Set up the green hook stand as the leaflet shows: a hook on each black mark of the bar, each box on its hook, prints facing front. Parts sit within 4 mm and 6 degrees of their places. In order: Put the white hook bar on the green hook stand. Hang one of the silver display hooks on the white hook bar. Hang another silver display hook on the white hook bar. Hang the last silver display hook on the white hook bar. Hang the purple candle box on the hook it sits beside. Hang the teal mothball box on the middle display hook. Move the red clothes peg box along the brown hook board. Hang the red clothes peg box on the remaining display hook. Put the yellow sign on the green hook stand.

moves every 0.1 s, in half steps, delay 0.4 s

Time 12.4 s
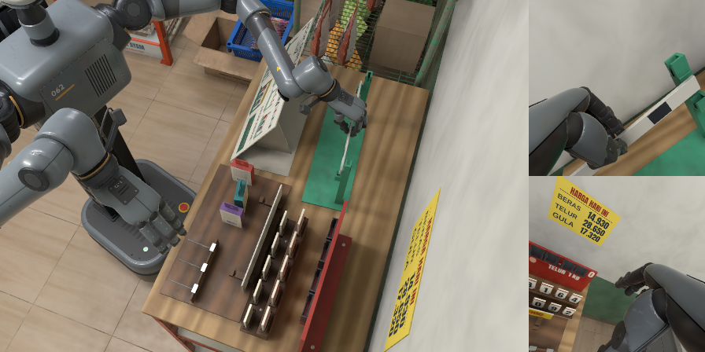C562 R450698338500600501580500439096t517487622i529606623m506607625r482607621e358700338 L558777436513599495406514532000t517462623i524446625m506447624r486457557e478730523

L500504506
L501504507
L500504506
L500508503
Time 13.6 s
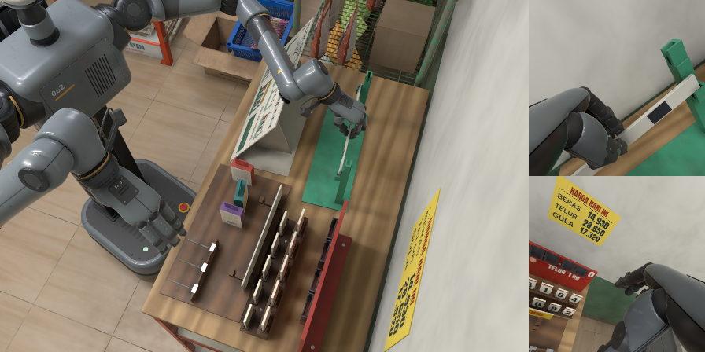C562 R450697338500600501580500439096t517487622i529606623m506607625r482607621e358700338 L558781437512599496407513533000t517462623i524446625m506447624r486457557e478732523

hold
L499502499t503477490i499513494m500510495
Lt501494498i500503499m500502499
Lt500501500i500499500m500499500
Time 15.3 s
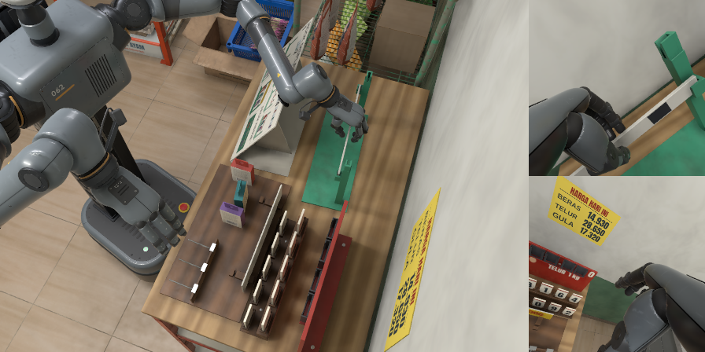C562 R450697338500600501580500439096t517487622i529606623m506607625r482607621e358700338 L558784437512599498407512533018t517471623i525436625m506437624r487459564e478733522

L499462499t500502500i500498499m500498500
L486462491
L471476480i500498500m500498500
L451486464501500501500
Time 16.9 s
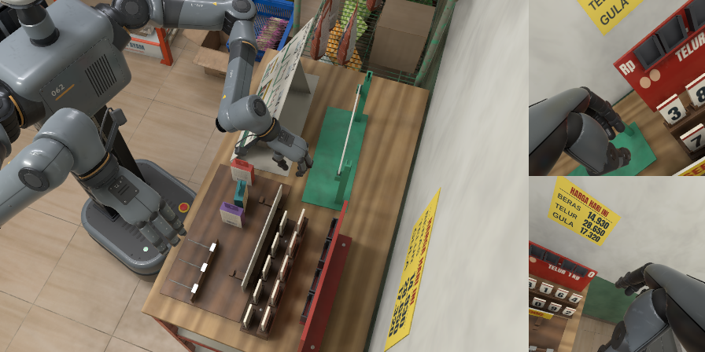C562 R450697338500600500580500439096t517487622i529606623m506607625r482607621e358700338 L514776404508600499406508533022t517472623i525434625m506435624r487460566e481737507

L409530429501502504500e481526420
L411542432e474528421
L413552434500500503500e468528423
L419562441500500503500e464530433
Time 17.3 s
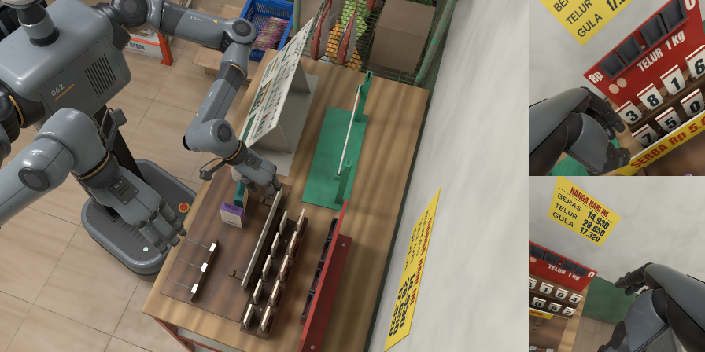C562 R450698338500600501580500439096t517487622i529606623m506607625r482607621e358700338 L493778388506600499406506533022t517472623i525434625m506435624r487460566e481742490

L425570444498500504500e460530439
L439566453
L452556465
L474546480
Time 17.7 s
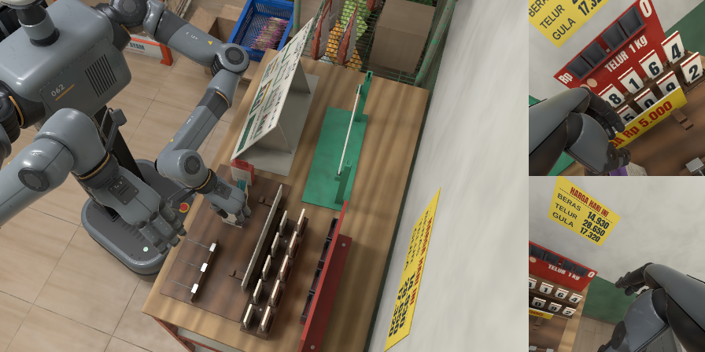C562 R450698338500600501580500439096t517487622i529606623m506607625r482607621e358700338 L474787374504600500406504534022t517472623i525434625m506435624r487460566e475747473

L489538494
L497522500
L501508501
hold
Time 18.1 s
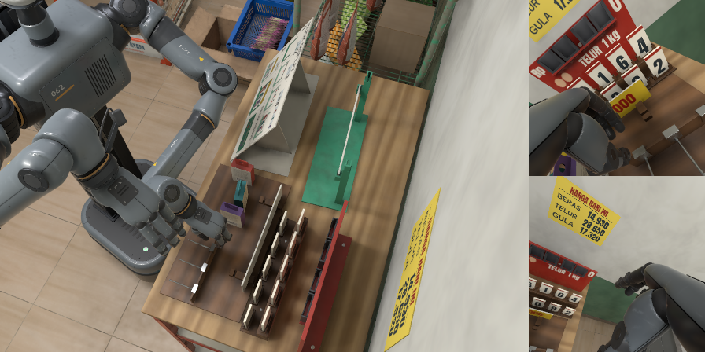C562 R449698337500600501580500439096t517487622i529606623m506607625r482607621e358700338 L461802364503600500406503534022t517472623i525434625m506435624r487460566e466754461

L500500500501500501500
hold
L500498500
hold
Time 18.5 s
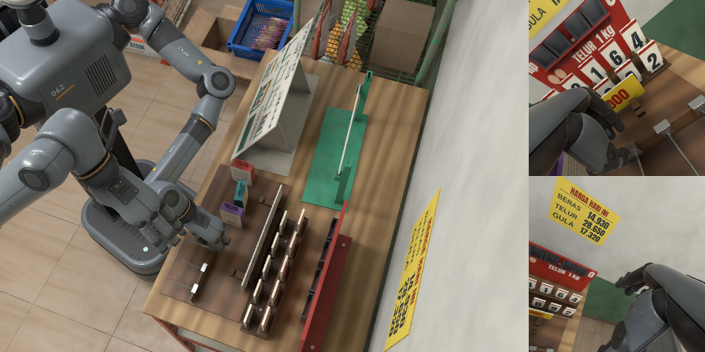C562 R450697338500600501580500439096t517487622i529606623m506607625r482607621e358700338 L461805364503600499406503534022t517472623i525434625m506435624r487460566e465755461

hold
L501514501499502499500
L501530501497504500500
L501536501
L501532501500502500500t500498500i500503500m500503500
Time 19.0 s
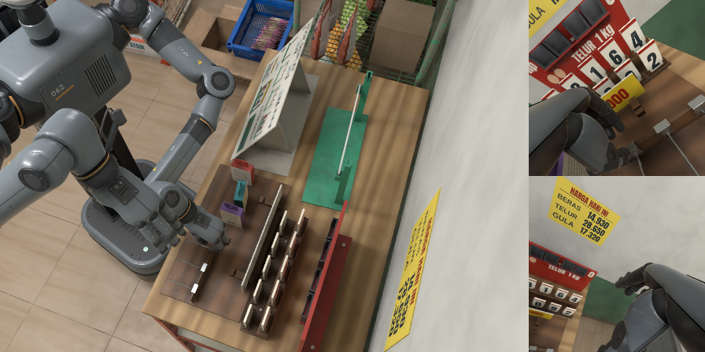C562 R450697338500600501580500439096t517487622i529606623m506607625r482607621e358700338 L461805364502600500406502534022t517472623i525434625m506435624r487460566e465755461

L500522500t500496500i500505500m500505500
L500512500i500505500
L500506500t500496500i499505500m500505500
Lt500497500i499505500m500505500
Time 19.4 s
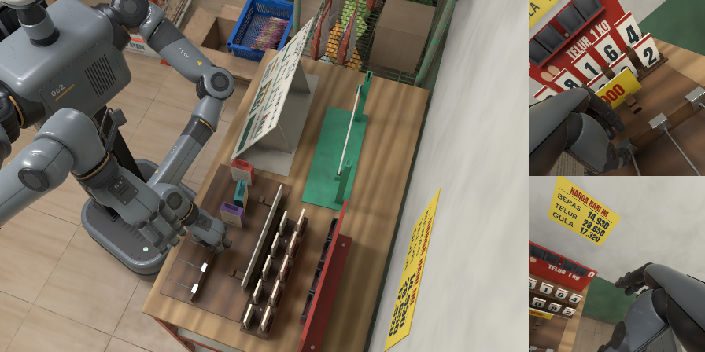C562 R450697338500600501580500439096t517487622i529606623m506607625r482607621e358700338 L461811364502600499407503536022t517472623i525434625m506435624r487460566e465757462

Lt500497500i499505500m500505500
Lt500501500i499506500m500501500
Lt500498499i500502499m500501499
Lt501491498i500504498m500504498r500500498
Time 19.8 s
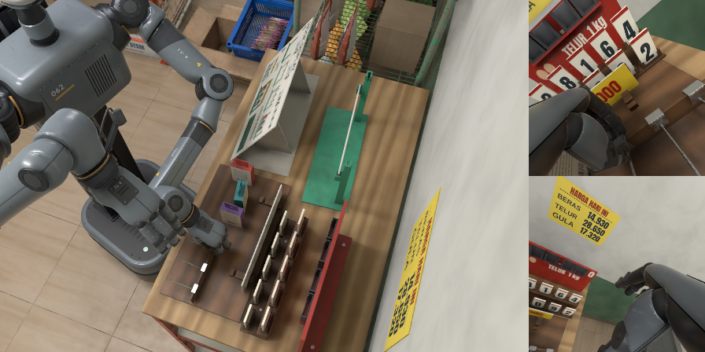C562 R449697338500600501580500439096t517487622i529606623m506607625r482607621e358700338 L461813364503600499407503536011t517468623i525441625m506441625r487460566e464758462

Lt502485496i500506497m500507497r500500497
Lt502484495m500507497
L500496500i499508497m500507497r500500497e503492497
L500478500r500500497e509486498
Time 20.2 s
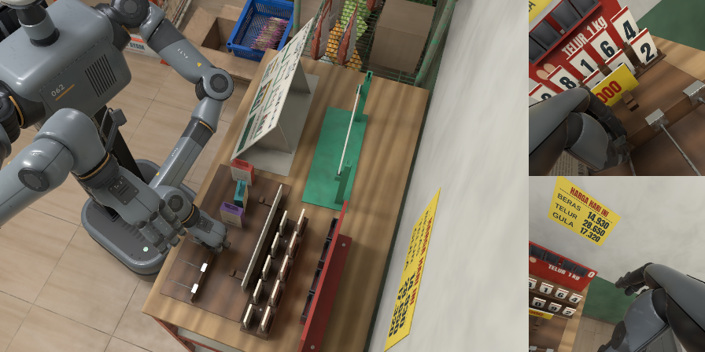C562 R450698338500600501580500439096t517487622i529606623m506607625r482607621e358700338 L461813364503600499407503536010t517469623i524443625m506442625r487460566e464758462

L503460503
L517452509r500500497
L535448517
L554440529501498501500
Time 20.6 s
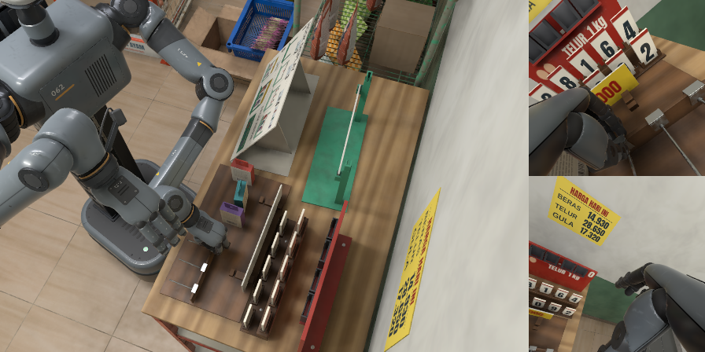C562 R450697338500600501580500439096t517487622i529606623m506607625r482607621e358700338 L461813364502600499407503536007t517466623i524443625m506443624r487460563e464758462

L569430537r500499498
L579426542e540460547
L584426545e539456551
L585430549500498500500r500499498e531464555
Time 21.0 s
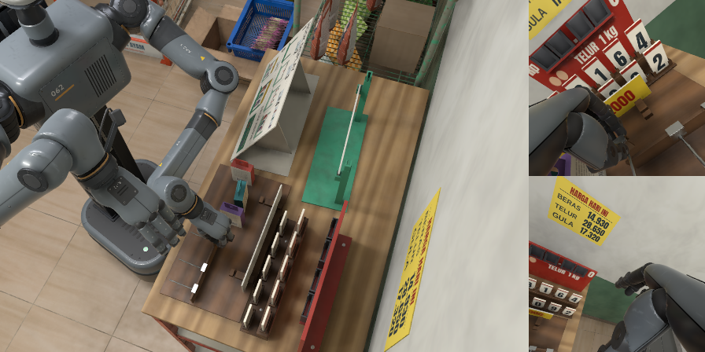C562 R449697337500600501580500439096t517487622i529606623m506607625r482607621e358700338 L468800368502600499407502536007t517466623i524443625m506443624r487460559e470753466

L584438556e526470558
L583448565503498500500e524468565
L584456572e519468569
L586462576501498501500e513470574
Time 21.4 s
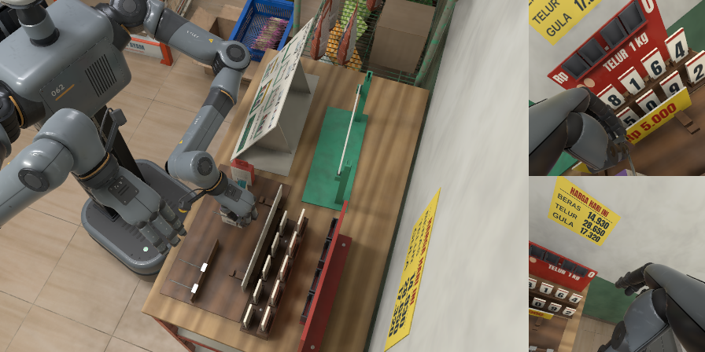C562 R450697338500600501580500439096t517487622i529606623m506607625r482607621e358700338 L484786376502600499406502535007t517466623i524443625m506443624r487459558e476747475

L584470580
L582476587500498500500
L581482589
L581486592503496500500e492472577
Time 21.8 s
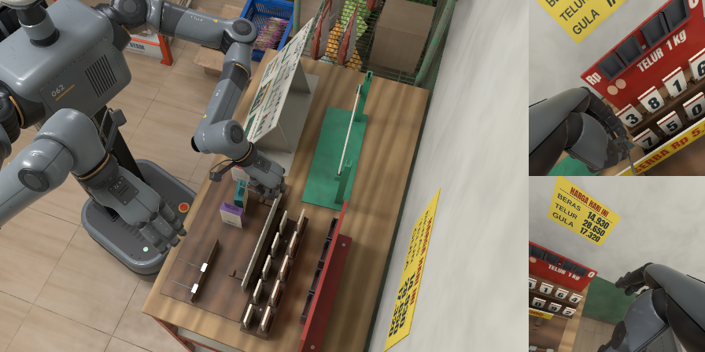C562 R450697338500600501580500439096t517487622i529606623m506607625r482607621e358700338 L504775392501600500406501533007t517466623i524443625m506443624r487458556e482738493

L578492592e490470569
L576494593e485472567
L576498593500498500500e483474561
L575500594
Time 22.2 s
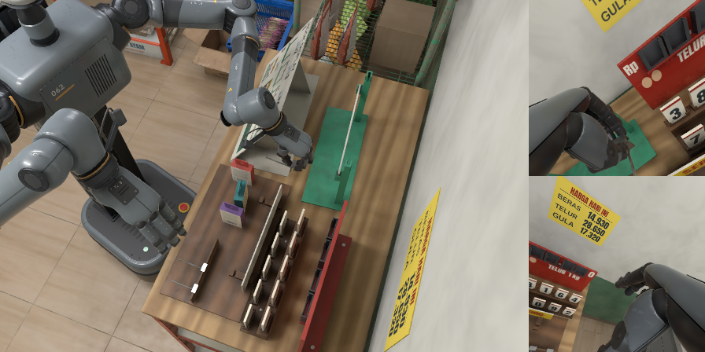C562 R450697338500600501580500439096t517487622i529606623m506607625r482607621e358700338 L522771412500600501405500532007t517466623i524443625m506443624r487458556e481733510

L575500594500498500500
L575500594
L575500594500498500500
L575500594
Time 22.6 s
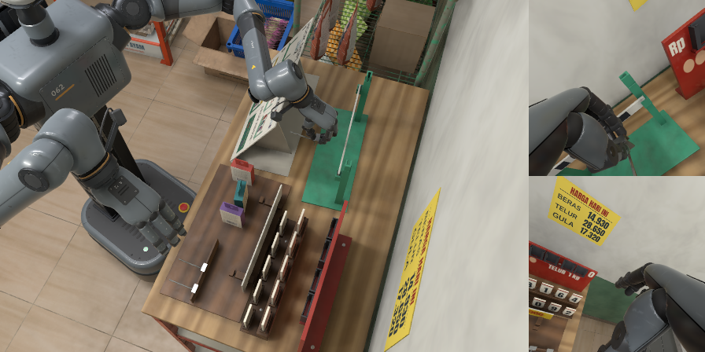C562 R450697338500600501580500439096t517487622i529606623m506607625r482607621e358700338 L539770432499600501405499531007t517466623i524443625m506443624r487458556e478727523

L571502590500498500500
L559500576
L547504560e497490506
Re503504500 L528512537
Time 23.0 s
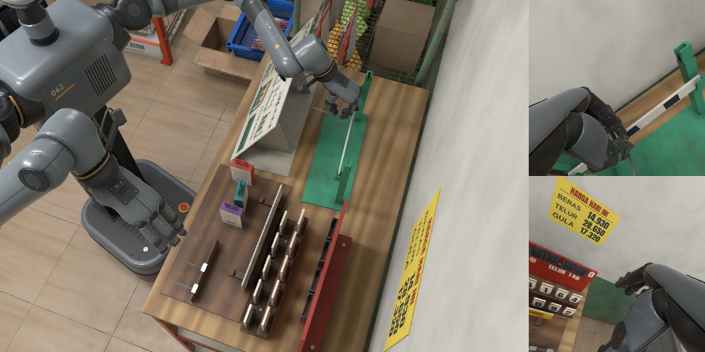C562 R450697338500600501580500439096t517487622i529606623m506607625r482607621e358700338 L556771452499600501404498530007t517466623i524443625m506443624r487458556e475724531

L511520515
L503518503
hold
hold
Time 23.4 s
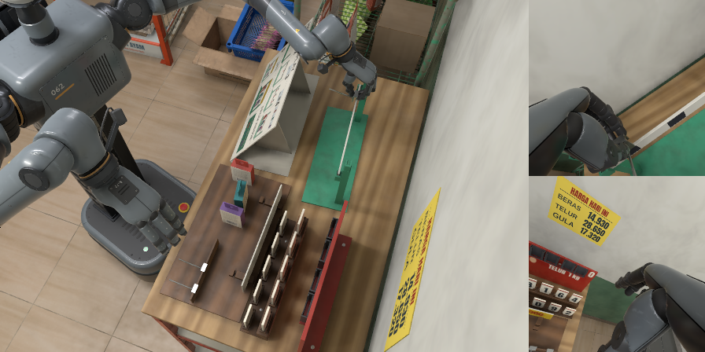C562 R450697338500600500580500439096t517487622i529606623m506607625r482607621e358699337 L566771465499600501404498529007t517466623i524443625m506443624r487458556e474722532

hold
hold
L499500501501500501500
L497504500503502500500
L496508498504504502500
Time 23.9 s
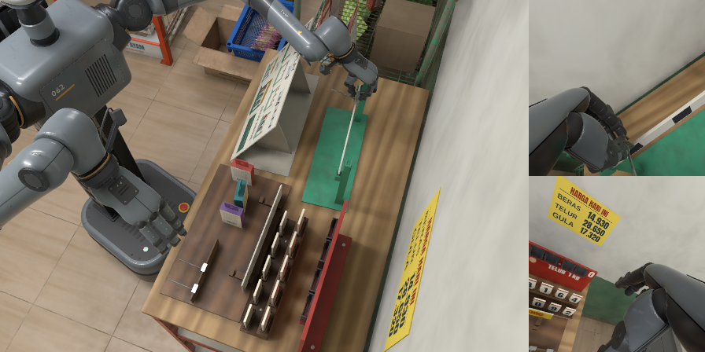C562 R450697338500600501580500439096t517487622i529606623m506607625r482607621e358700338 L567774466499600501404499529007t517466623i524443625m506443624r487458556e474724532

L499510499
L501508499
L504508499
L506508497t500486496m500508497r500499500
L504508499
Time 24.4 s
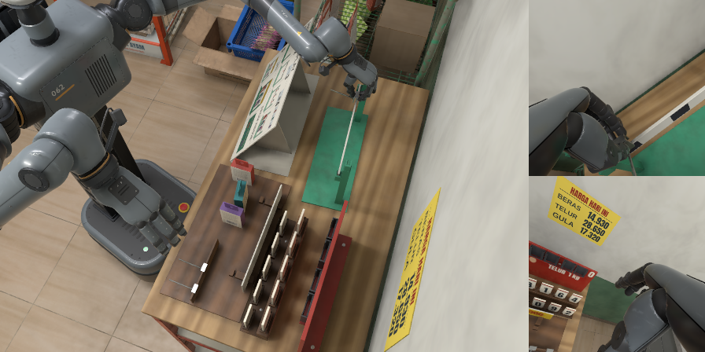C562 R450697338500600501580500439096t517487622i529606623m506607625r482607621e358700338 L566775466498600503405497530007t517466623i524443625m506443624r487458556e474724531

L501510501
L499510501500500497500
L497510500497500494500
L496510501496500493500
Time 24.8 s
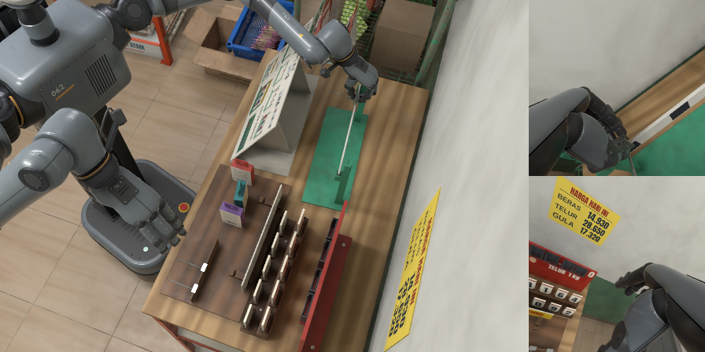C562 R450697338500600501580500439096t517487622i529606623m506607625r482607621e358700338 L567777465498600503405497531007t516466623i524443625m506443625r486457556e475725530

L496510501497500494500
L499510501499500496500
L499510501
hold
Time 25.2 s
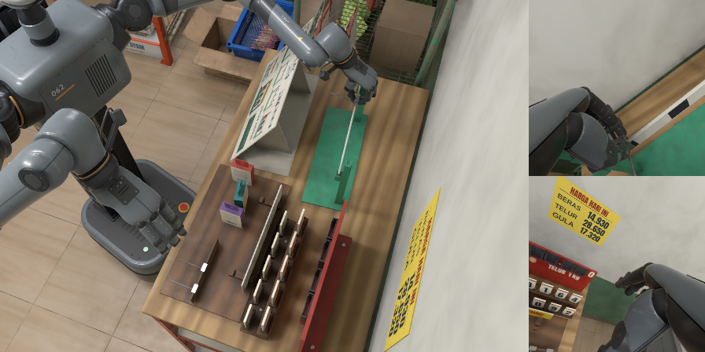C562 R450698338500600501580500439096t517487622i529606623m506607625r482607621e358700338 L567779465500600503405499531007t516466623i524443625m506443625r486457556e474726531

hold
Lt501488497i500507498m500506497
Lt501496499i500503499m500502499
Lt500501500i500499500m500499500
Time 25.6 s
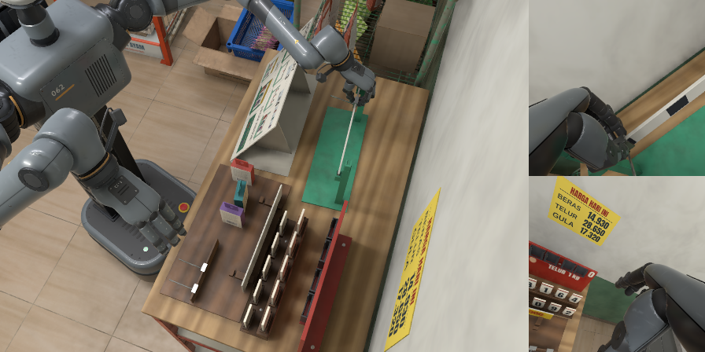C562 R450697338500600501580500439096t517487622i529606623m506607625r482607621e358700338 L567782466503600501405502531007t516466623i524443625m506443625r486457556e473726533

Lt500501500i500499500m500499500
Lt500502500i500498500m500498500
Lt500502500i500498500m500498500
Lt500505500i501494500m500494500r500500501
Lt500504500m500494500r500501505
Lt500502500r500503506
Lr500502507
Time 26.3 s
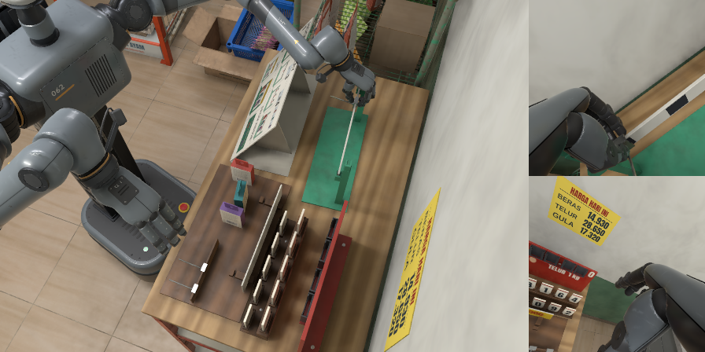C562 R450697338500600501580500439096t517487622i529606623m506607625r482607621e358700338 L567782466503600502405502531011t516468624i525441625m506441625r486457556e473726533

Lt501499500r500501505
Lr500500504
hold
hold
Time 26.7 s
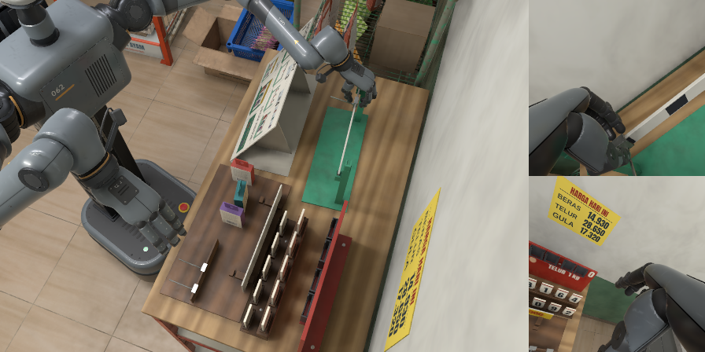C562 R450697338500600501580500439096t517487622i529606623m506607625r482607621e358700338 L567782466503600502405502531021t516472624i525435625m506435625r487458560e473727533

L500480500r500500501
L497462497t500501500
L487464485
L470480470m500500499e501484501
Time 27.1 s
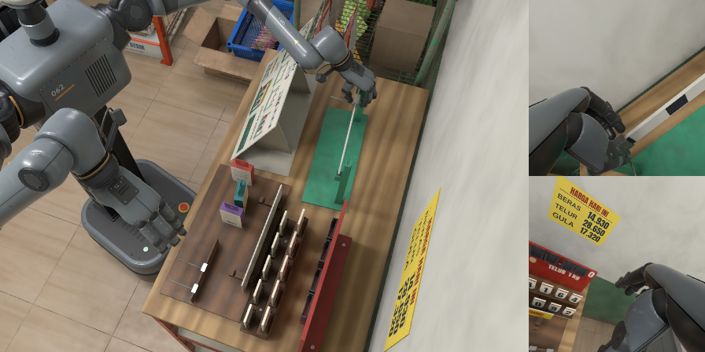C562 R450697338500600501580500439096t517487622i529606623m506607625r482607621e358700338 L567782466503600502405502531020t517471624i525435625m506435625r487459566e473727533

L449490447
L431492427
L419496414
L414496408
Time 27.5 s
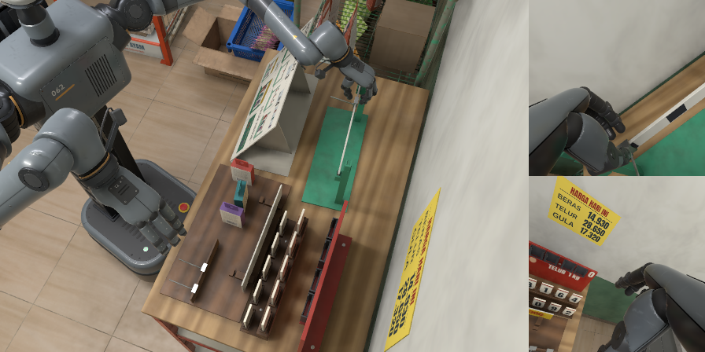C562 R450697338500600501580500439096t517487622i529606623m506607625r482607621e359700338 L565776464503600501405502531021t517472624i525435625m506435625r487459567e473724533

L411498405500502503500
L412498407
L414500408
L412500407500502500500e520526447
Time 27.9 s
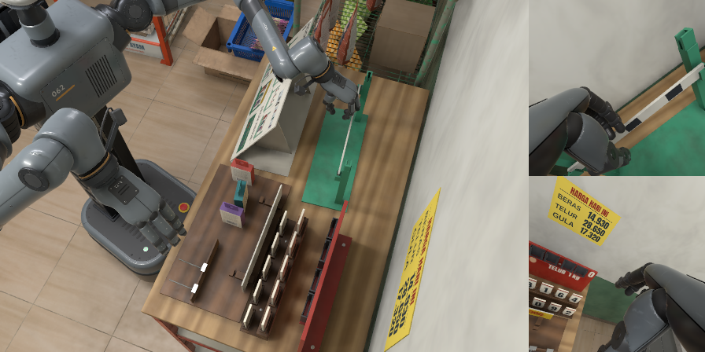C562 R450697338500600501580500439096t517487622i529606623m506607625r482607621e359700338 L547774445503600501405503530021t517472624i525435625m506435624r487459567e474725531

L412502407e520522439
L412502407499502501500e518528430
L411504408
L412504409
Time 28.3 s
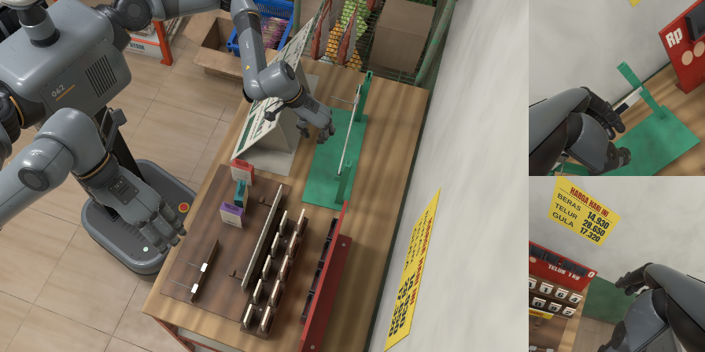C562 R450697338500600500580500439096t517487622i529606623m506607625r482607621e359700338 L528774425503600501405502532021t517472624i525435625m506435624r487459567e478731522

L412506407501502501500
L414510408e500522405
L412516407499502501500e495518405
L414518408e486518404
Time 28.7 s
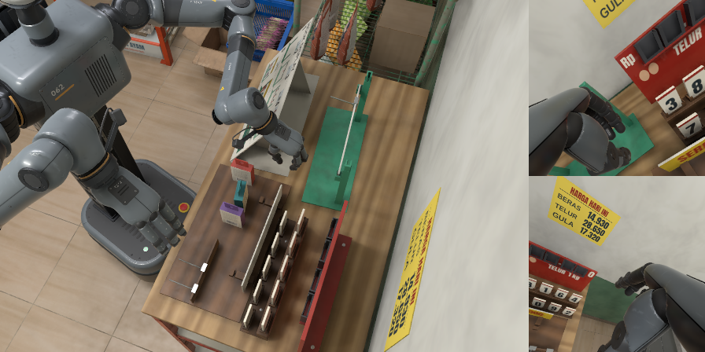C562 R450698338500600501580500439096t517487622i529606623m506607625r482607621e358700338 L508774405503600500405503532021t517472624i525435625m506435624r487459567e481738505

L412524409e477520400
L414530411500502500500e469518404
L418540413e462518408
L421548415499502501500e456518416
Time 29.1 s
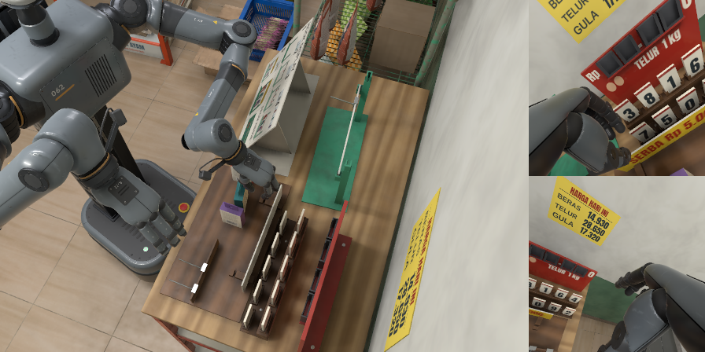C562 R450698338500600501580500439096t517487622i529606623m506607625r482607621e358700338 L491777387502600501406502534021t517472624i525435625m506435624r487459567e481742489

L423560421e450520421
L427568426e444520427
L438564435e444518438
L452556447e450514451
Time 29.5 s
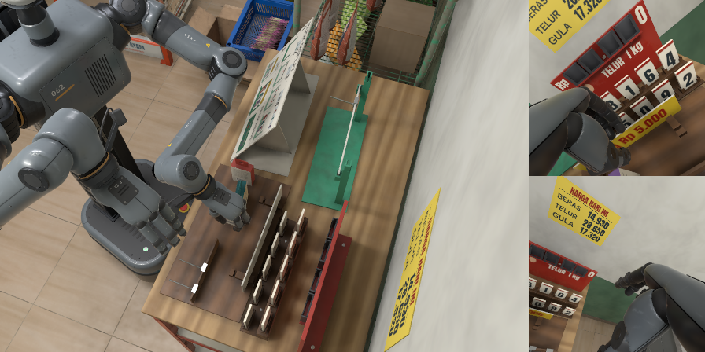C562 R450698338500600501580500439096t517487622i529606623m506607625r482607621e359700338 L473784368503600501406502535021t517472624i525435625m506435624r487459567e474745468

L469550469e467510473
L489542488e482512492
L499524499
L501508501
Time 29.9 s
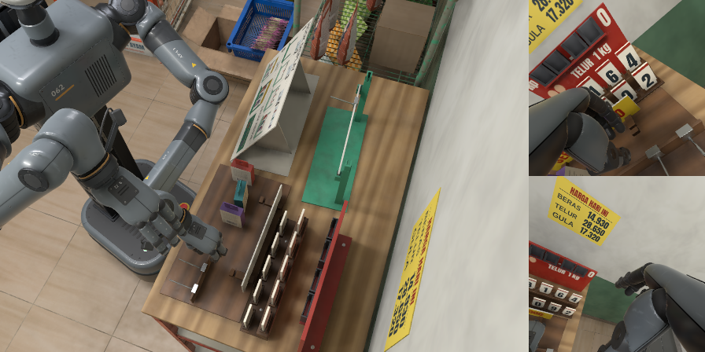C562 R449698337500600501580500439096t517487622i529606623m506607625r482607621e359700338 L457799351503600501406503535021t517472624i525435625m506435624r487459567e460750449

hold
hold
L501516501499502501500
L501532501
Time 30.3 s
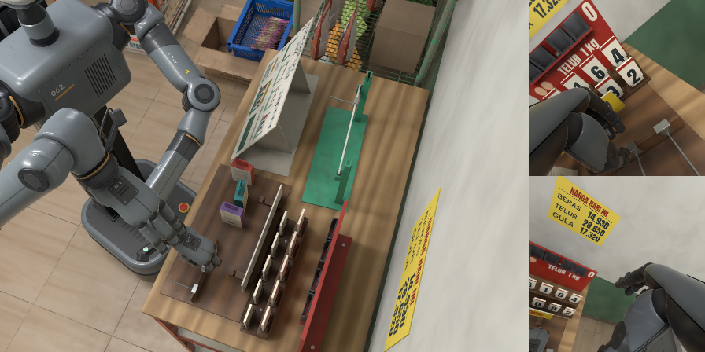C562 R450697338500600501580500439096t517487622i529606623m506607625r482607621e358700338 L456804350503600500406503535021t517472624i525435625m506435624r487459567e457751447

L501538501
L500532500t500497500i500504500m500502500
L500522500t500495500i499506500m500504500
L500512500t500495500
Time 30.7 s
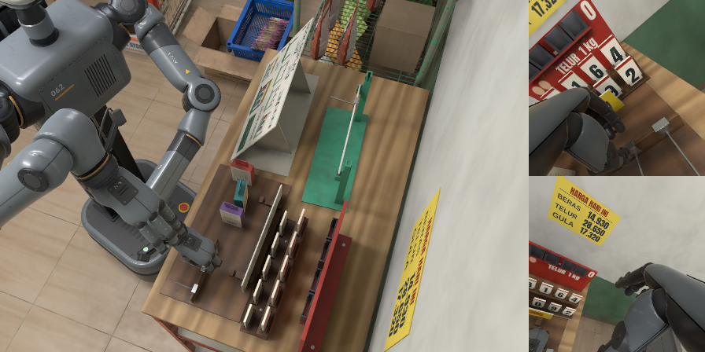C562 R449697338500600501580500439096t517487622i529606623m506607625r482607621e358700338 L456808350502600499407502536021t517472624i525435625m506435624r487459567e457753448

Lt500495500i499507499m500504500
Lt500496500i499506499m500504500
Lt500501500i500502500m500504500
Lm500504501
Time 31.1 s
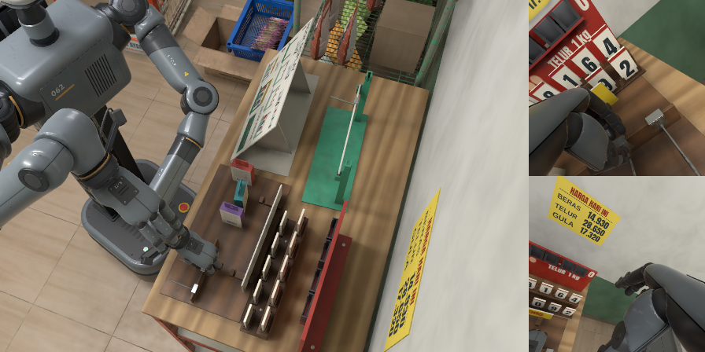C562 R450698337500600501580500439096t517487622i529606623m506607625r482607621e358700338 L456813350502600499407502536015t517469624i525439625m506437624r487459567e455755448

Lt500498499i500502499m500499500
Lt501491498i500505499m500501499r500500499
Lt501485496i499507497m500504497r500500497
Lt502482495i499509497m500507497
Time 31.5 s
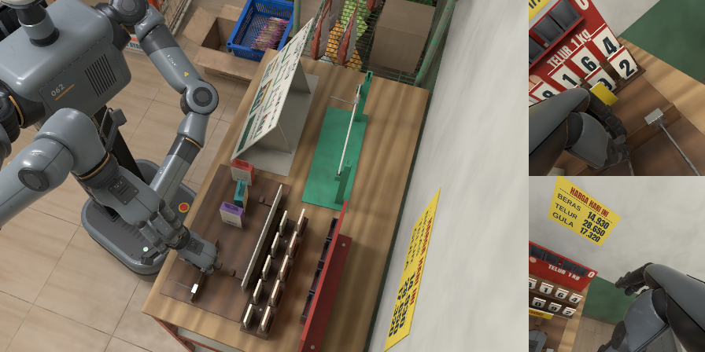C562 R450697338500600501580500439096t517487622i529606623m506607625r482607621e358700338 L456813350502600499407502536010t517468624i524442625m506441625r487459567e455755448

L500496500t502484495m500507497r500500497
L501478501r500500497
L503458503r500500497
L514446512r500500497
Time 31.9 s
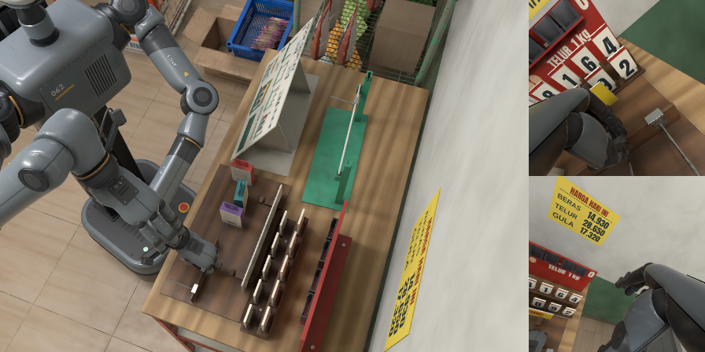C562 R450697338500600501580500439096t517487622i529606623m506607625r482607621e358700338 L456813350502600499407502536008t517466623i524443625m506442624r487459565e455755448

L527442524e537480523
L543430539i499510496r500499497e551474538
L554420551500498500500e553474549
L564414558e554470556
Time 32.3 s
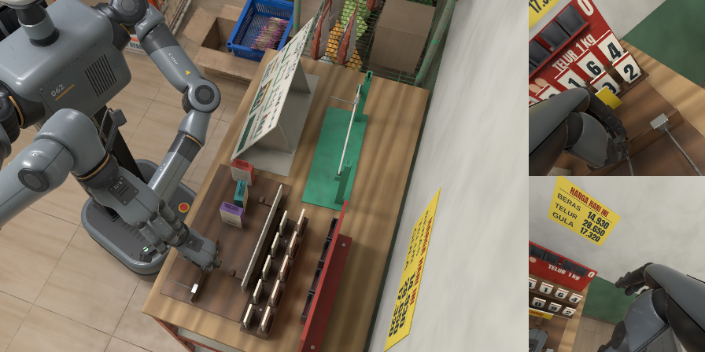C562 R449698337500600501580500439096t517487622i529606623m506607625r482607621e358700338 L457806351502600499407503536007t517466623i524443625m506442624r487459561e458753449

L566416564501498501500i499509497r500499498
L573424569501498501500
L580440573501496501500
L587454578e536478581
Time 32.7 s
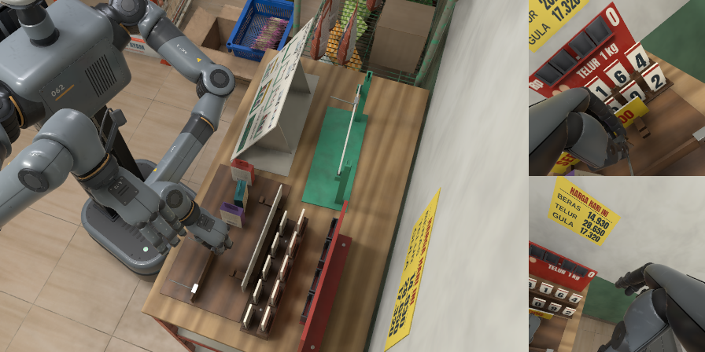C562 R450697337500600501580500439096t517487622i529606623m506607625r482607621e358700338 L466792359502600498406503535007t517466623i524443625m506442624r487459558e466749456

L590464581500498500500e531476585
L589472584500496500500e523482587
L589478584e516482586
L592484584501496501500e510480583
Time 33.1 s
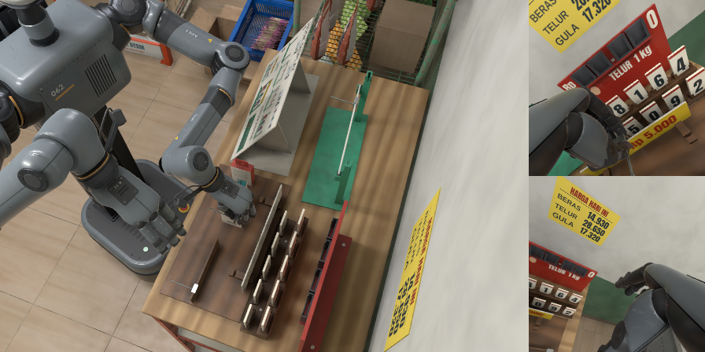C562 R449698337500600501580500439096t517487622i529606623m506607625r482607621e358700338 L485776376501600499406502533007t517466623i524443625m506442624r486458557e478743475

L592488584e505480580
L592494584501496499500e499482576
L594496585e495480572
L594498585500498500500e493480566
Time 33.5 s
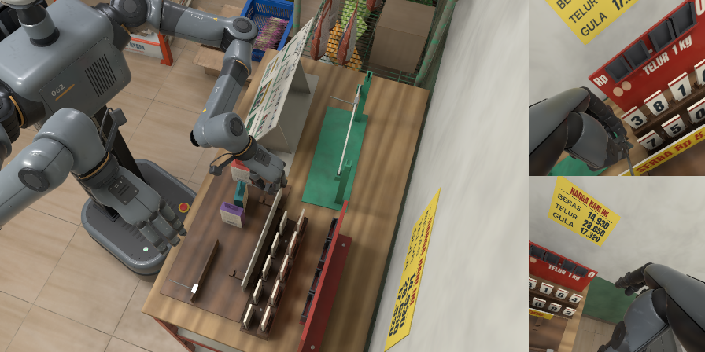C562 R450697338500600501580500439096t517487622i529606623m506607625r482607621e358700338 L502771392501600498405501531007t517466623i524443625m506442624r486458557e482739490

L594500585500496500500e490480560
L592500587500496500500
L594500585
L592500584500498500500
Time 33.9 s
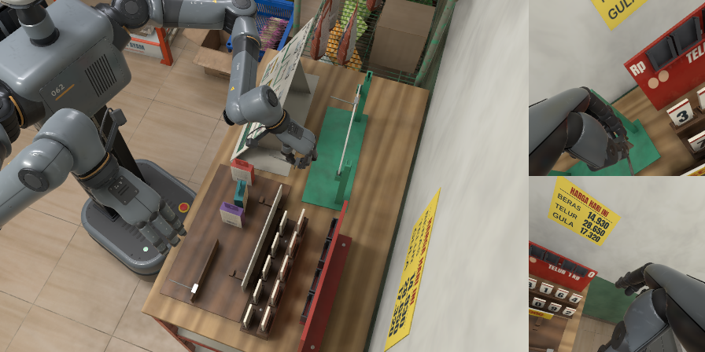C562 R450697338500600501580500439096t517487622i529606623m506607625r482607621e358700338 L523770410500600499404500529007t517466623i524443625m506442624r486458557e482735506

L588500582
L575502570500498500500
L558506555
L537514531499498499500
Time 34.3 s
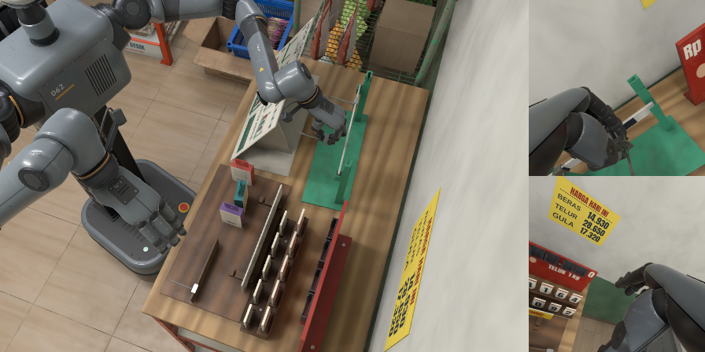C562 R450697338500600501580500439096t517487622i529606623m506607625r482607621e358700337 L546771431499600499404500527007t517466623i524443625m506442624r486458557e479731519

L515518513e500500503
L503514503
hold
hold
